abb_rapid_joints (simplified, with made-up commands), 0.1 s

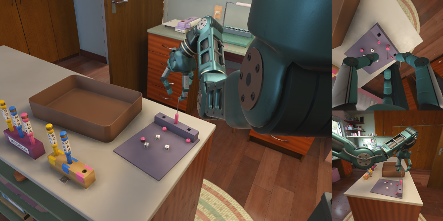R joints 74 49 71 40 -104 120, 295 -502 183, 0 0 -100, -100 -3 0, 46, tips 0 -33 152, 27 15 152, -27 15 153. Torso joints 672. Base. Camera 158 244 614, 20 -80 -56, -96 -28 6
MoveAbsJ [74.0,49.1,70.8,39.9,-104.3,120.1], v10, fine, tool0;
g_MoveTo 46.4;
Set_thumb [0.0,-32.6,152.1];
Set_index [26.8,15.5,152.3];
Set_middle [-26.8,15.4,152.7];
Set_torso [672.4];
Set_base [0.0,0.0,0.0];

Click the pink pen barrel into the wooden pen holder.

MoveAbsJ [73.6,46.6,74.4,36.7,-100.0,127.2], v150, fine, tool0;
g_MoveTo 46.5;
Set_thumb [0.0,-32.7,152.1];
Set_index [26.7,15.9,152.2];
Set_middle [-26.6,15.9,152.6];
